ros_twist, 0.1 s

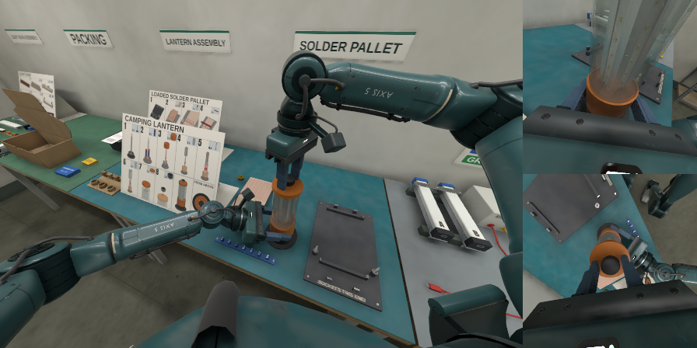R 394 -129 1014, -1 0 -100, -59 81 1, 39. L 393 -133 832, -10 -94 -32, -99 11 -1, 70. Base. Camera 113 -15 1278, 75 -14 -64, -18 -98 0

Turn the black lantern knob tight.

right_twist: {linear: {x: -0.006, y: 0.000, z: 0.000}, angular: {x: 0.00, y: 0.00, z: 0.00}}
right_gripper: {position: 0.026}
left_twist: {linear: {x: 0.000, y: 0.000, z: 0.000}, angular: {x: 0.00, y: 0.00, z: 0.00}}
left_gripper: {position: 0.060}
cmd_vel: {linear: {x: 0.000, y: 0.000}, angular: {z: 0.00}}
